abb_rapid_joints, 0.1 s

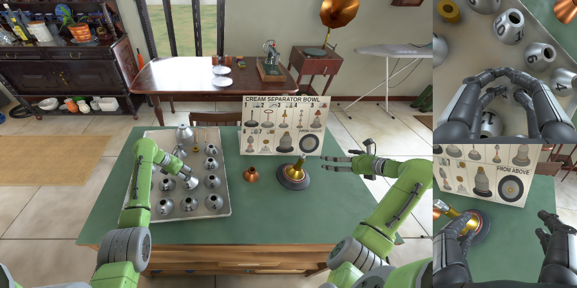R joints 49 5 51 60 77 -107 70, 572 -503 151, 74 19 -65, 25 -97 0, 116, tips 18 -66 147, 18 65 147, -18 66 147, -18 -66 147. L joints 6 -6 66 41 66 -112 81, 583 127 41, 20 -47 -86, -70 -68 21, 0, tips 18 5 146, 18 -6 146, -18 -7 145, -18 8 145. Torso joints 745. Base. Camera 114 -2 713, 70 0 -72, 0 -100 0
T_ROB_R: MoveAbsJ [49.1,5.1,50.6,59.6,76.9,-107.0,69.8], vmax, fine, tool0;
T_ROB_R: g_MoveTo 115.6;
T_ROB_R: Set_thumb [18.4,-66.3,146.7];
T_ROB_R: Set_index [18.4,65.4,146.9];
T_ROB_R: Set_middle [-18.4,66.4,147.0];
T_ROB_R: Set_ring [-18.4,-66.0,146.9];
T_ROB_L: MoveAbsJ [6.3,-5.7,66.1,41.1,66.0,-111.7,80.7], vmax, fine, tool0;
T_ROB_L: g_MoveTo 0.0;
T_ROB_L: Set_thumb [18.4,4.5,145.9];
T_ROB_L: Set_index [18.4,-6.1,145.8];
T_ROB_L: Set_middle [-18.4,-6.8,145.0];
T_ROB_L: Set_ring [-18.4,7.7,145.0];
Set_torso [744.8];
Set_base [0.0,0.0,0.0];

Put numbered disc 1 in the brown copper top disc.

T_ROB_R: g_MoveTo 115.9;
T_ROB_R: Set_thumb [18.4,-65.6,147.4];
T_ROB_R: Set_index [18.4,65.7,146.8];
T_ROB_R: Set_middle [-18.4,66.3,147.0];
T_ROB_R: Set_ring [-18.4,-66.3,146.8];
T_ROB_L: MoveAbsJ [6.2,-5.8,67.3,41.0,66.6,-112.8,81.9], vmax, fine, tool0;
T_ROB_L: g_MoveTo 0.3;
T_ROB_L: Set_thumb [18.4,3.5,144.9];
T_ROB_L: Set_index [18.4,-3.2,143.8];
T_ROB_L: Set_middle [-18.4,-5.8,144.0];
T_ROB_L: Set_ring [-18.4,5.7,144.0];
